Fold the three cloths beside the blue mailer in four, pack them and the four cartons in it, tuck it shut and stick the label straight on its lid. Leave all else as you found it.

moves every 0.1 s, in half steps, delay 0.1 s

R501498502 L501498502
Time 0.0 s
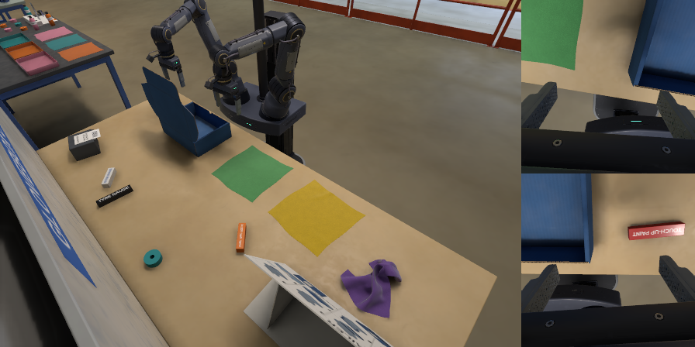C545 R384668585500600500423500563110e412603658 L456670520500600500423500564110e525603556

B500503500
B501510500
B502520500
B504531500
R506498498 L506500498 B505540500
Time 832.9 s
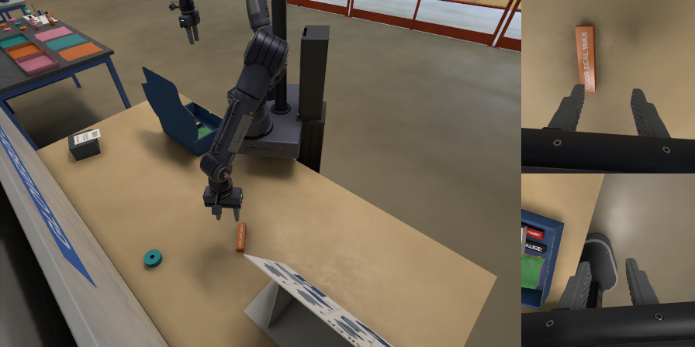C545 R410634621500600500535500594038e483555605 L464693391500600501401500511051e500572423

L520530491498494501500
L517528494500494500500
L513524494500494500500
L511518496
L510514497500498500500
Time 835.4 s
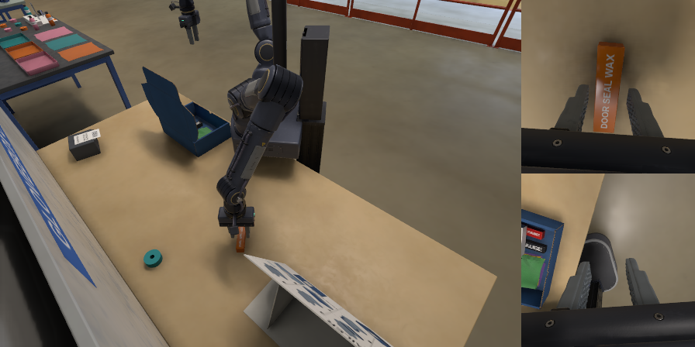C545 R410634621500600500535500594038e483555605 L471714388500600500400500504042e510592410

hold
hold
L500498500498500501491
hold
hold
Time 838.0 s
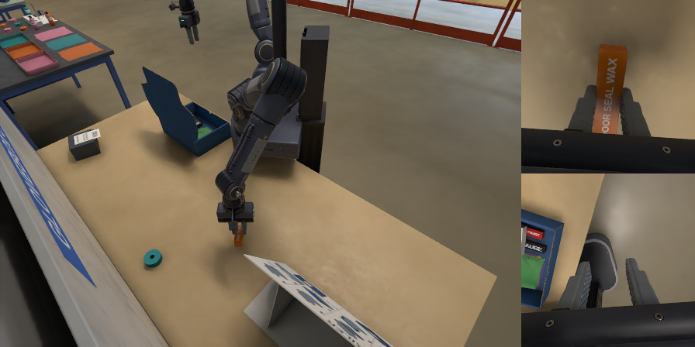C545 R410634621500600500535500594038e483555605 L470706388500600500400500504025e511586415

L489444506500506500500
L482440510500510500500
L475436514502512499500
L464432520500514500500
L456430525500514500500
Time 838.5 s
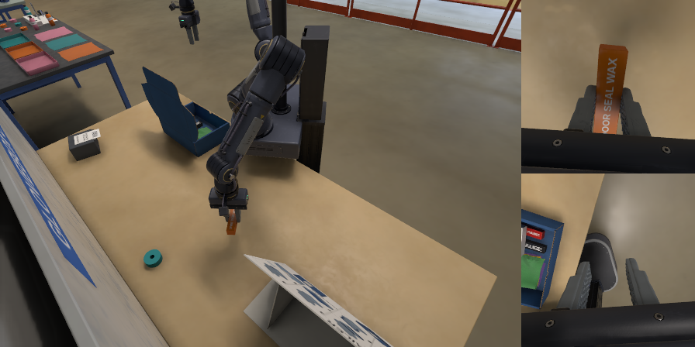C545 R410634621500600500535500594038e483555605 L466690390500600500401500510025e509575424

L451428531500516500500
L447428536500518500500
L447430538503518501500e484470535
L449432542503522501500e495478529
L449436544501526502500e504486524
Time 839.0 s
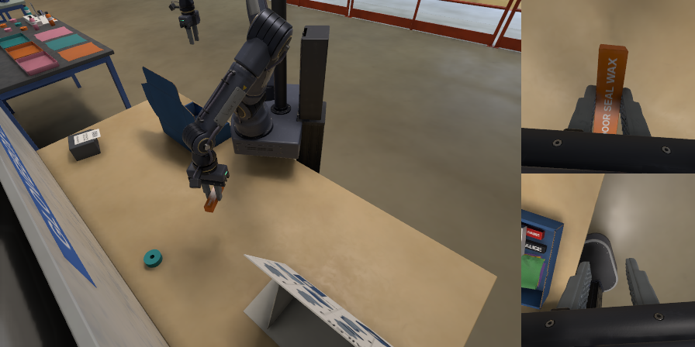C545 R409634621500600500535500594038e483555605 L451669399500600500404500528025e503563436

L448438548500528500500e505492515
L446440553500528500500e506498506
L445442556500528500500
L443442559503530501500
L444444560503530501500
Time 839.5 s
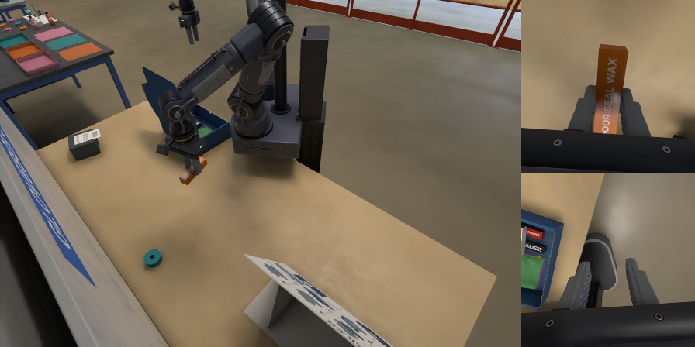C545 R410634621500600500535500594038e483555605 L436653414500600500415500552025e503562438

L443446563500530500500
L443450563500528500500
L445452562500528500500
L445454564501528502500e462492500
L446456566501528502500e459492503
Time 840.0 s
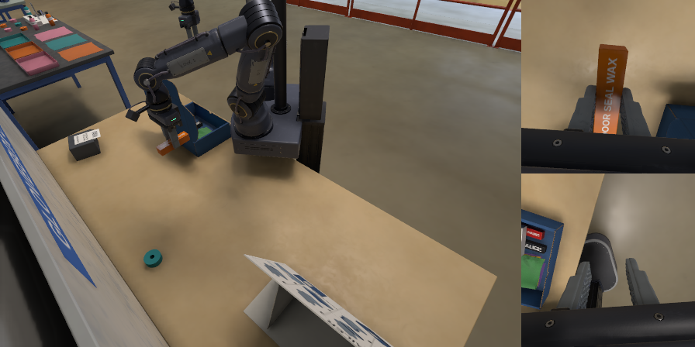C545 R409634621500600500535500594038e483555605 L422640429500600500430501572025e497560438

L450460565500528500500
L453462564502530499500
L455462569502532499500
L460464572501530502500
L464464577501530502500
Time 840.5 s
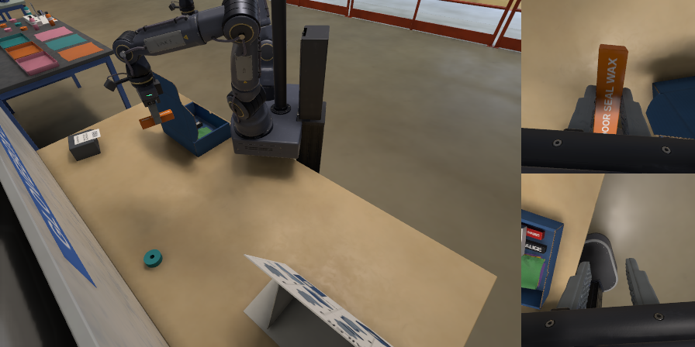C545 R409634621500600500535500594038e483555605 L407628450500600500456500590025e483556444

L469462584500532500500
L472464589500532500500
L476466594500532500500
L480470595501530502500
L484474594503530501500
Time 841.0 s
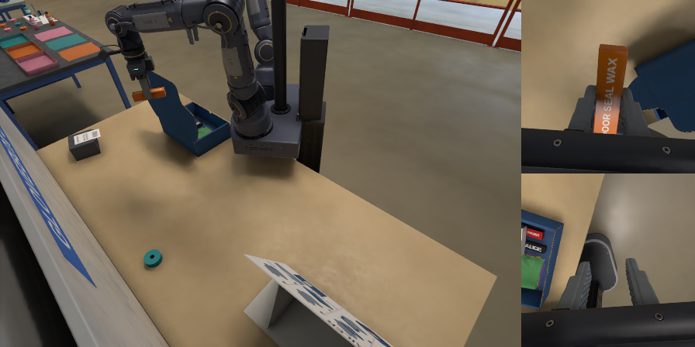C545 R409634621500600500535500594038e483555605 L399619471500600500482500598025e474553451

L487476595502532499500
L487478597500532500500
L491484594500530500500
L494490590500530500500
L497498594501530502500e476496554
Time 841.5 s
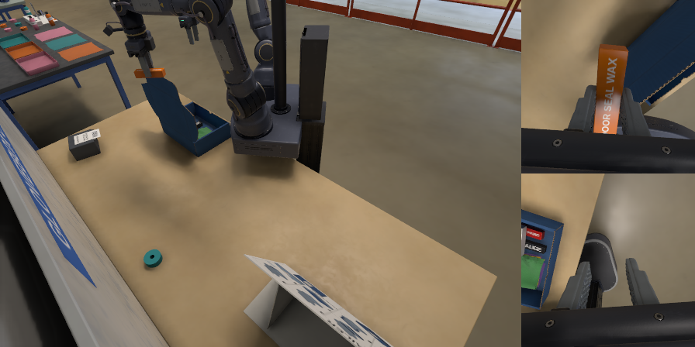C545 R409634621500600500535500594038e483555605 L395613497500600500511500599025e465551463

L502504596503528501500
L507510599502526499500
L510516600500526500500
L511524599501526502500
L514528594501526502500
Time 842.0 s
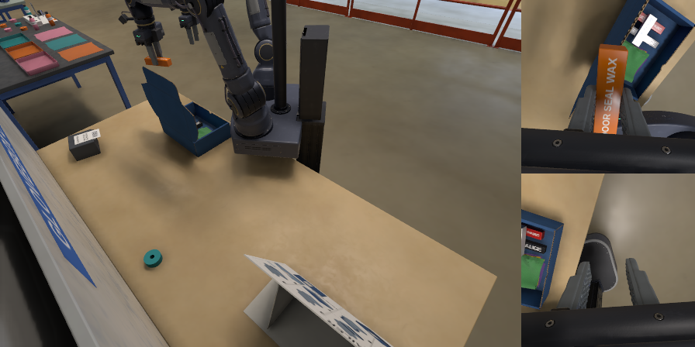C545 R409634621500600500535500594038e483555605 L395615525500600500537500593025e458551478

L516532587502526499500
L516534575502526499500
L515544560503522501500
L514556548501516502500
L511572541500514500500
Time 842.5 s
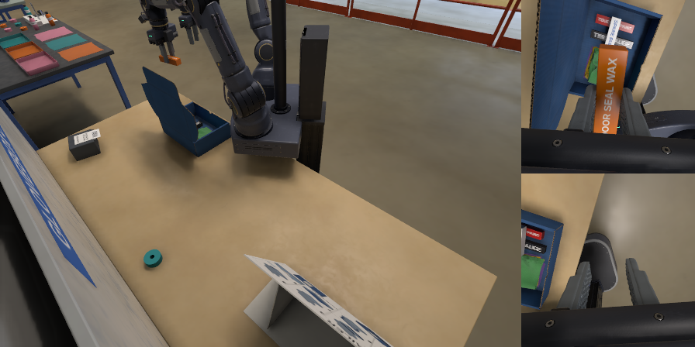C545 R409634621500600500535500594038e483555605 L399625547500600500558500582025e453554491

L512586538500514500500
L511596532502514499500
L508594525502512499500
L504586513501510502500
L502578508501508502500
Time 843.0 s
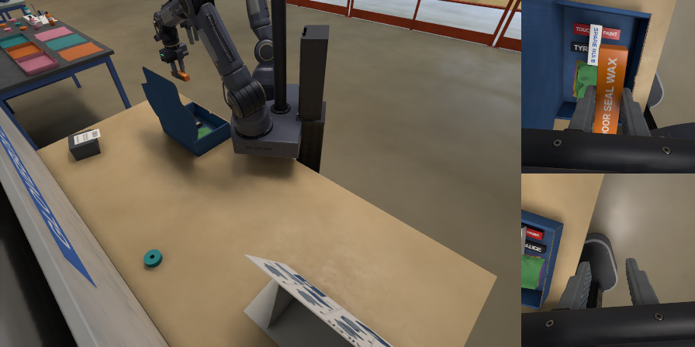C545 R409634621500600500535500594038e484555605 L402652558501600500568500573025e446560503

L501572502e483522531
L498564501
L500558500
L500554500
L500548500
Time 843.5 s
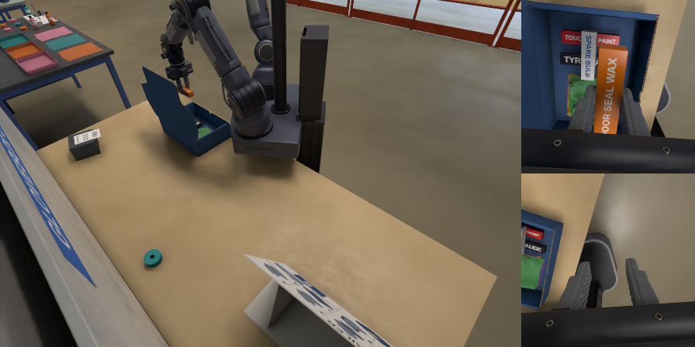C545 R410634621500600500535500594038e484555605 L401669559500600500570500571025e442565509

L501542497
L501536497
L501530497
L501524497
L501518497
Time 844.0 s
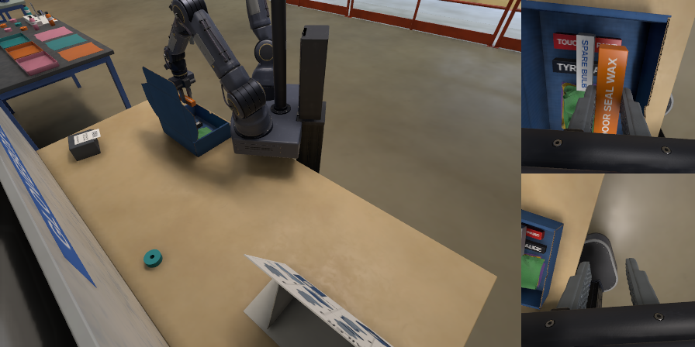C545 R409634621500600500535500594038e484555605 L401681559500600500570500571025e438570514

L502512499500502500500
L502506499
hold
hold
hold
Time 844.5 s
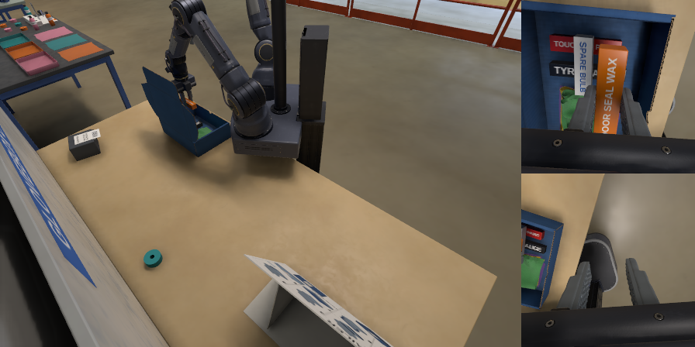C545 R410634621500600500535500594038e484555605 L401684559500600500571500570025e437571515

hold
L501498497
L502498493
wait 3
L502510499
L504522501
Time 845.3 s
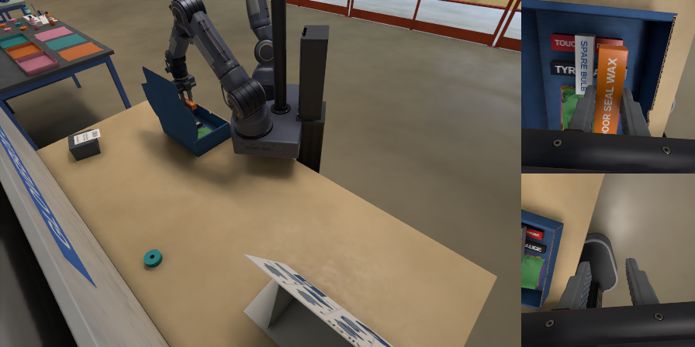C545 R410634621500600500535500594038e484555605 L401684559500600500571500570025e437571515

L505538503
L505548503
L504554501
L504554501
L504556499
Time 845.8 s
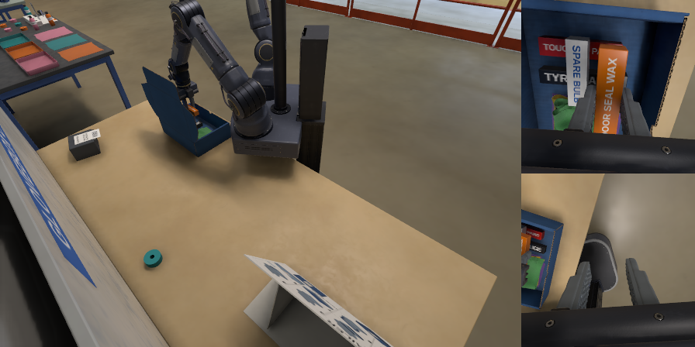C545 R409634621500600500535500594038e484555605 L402694560500600500571500570025e434576520

L502552499
L501540497
L501526497
L501512497
hold
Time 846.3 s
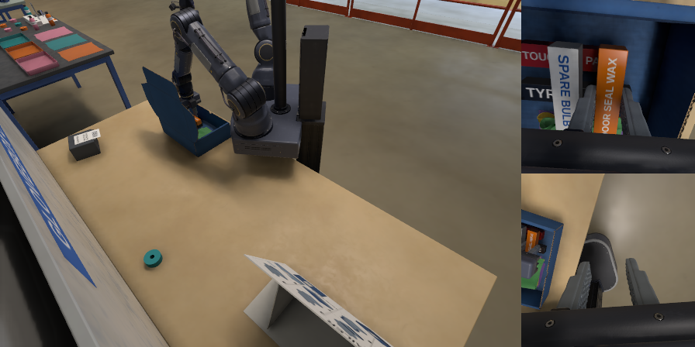C545 R409634621500600500535500594038e484555605 L402707560500600500571500570025e430584525

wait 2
L502500499
L502502499
L502504499
L499504498
L501504497
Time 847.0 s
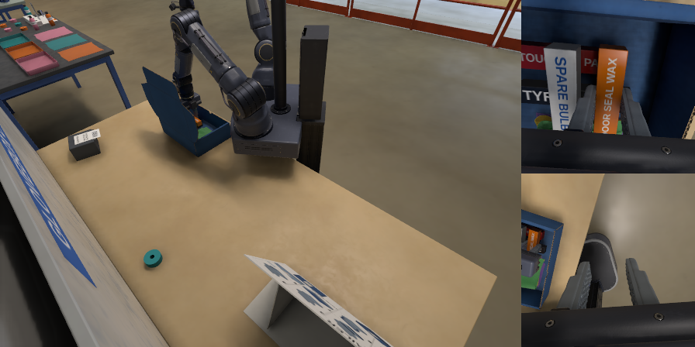C545 R410634621500600500535500594038e484555605 L402709560500600500571500570025e430585525

L501504497
hold
L501498497
hold
hold
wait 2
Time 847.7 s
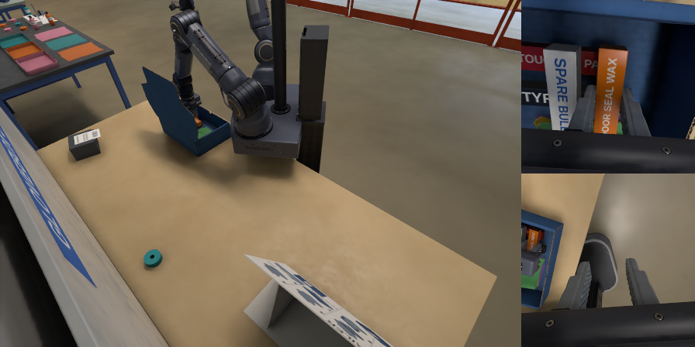C545 R410634621500600500535500594038e484555605 L402709560500600500571500570025e429585525

hold
L501500497500500500510
L501500497500500500503
L501498497500500500508
hold
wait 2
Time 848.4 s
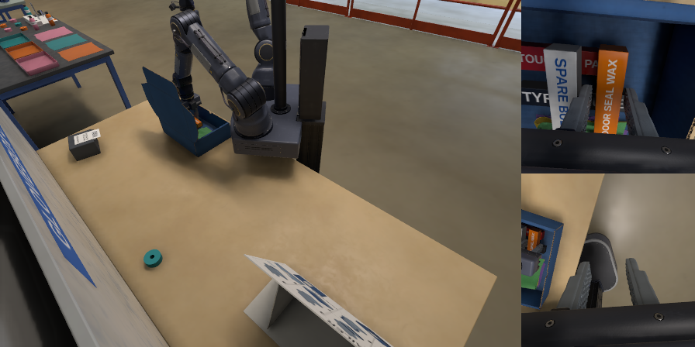C545 R409634621500600500535500594038e484555605 L402709560500600500571500570029e429585525

hold
hold
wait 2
L502488499
L502476499
L503454497
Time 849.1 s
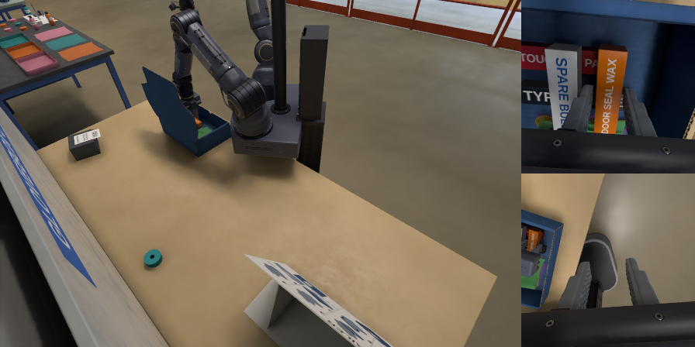C545 R409634621500600500535500594038e484555605 L402707560500600500571500570033e430585525

L503434497
L504422494500496500500
L508416491500494500500
L513414489500494500500
L518416486500492500500
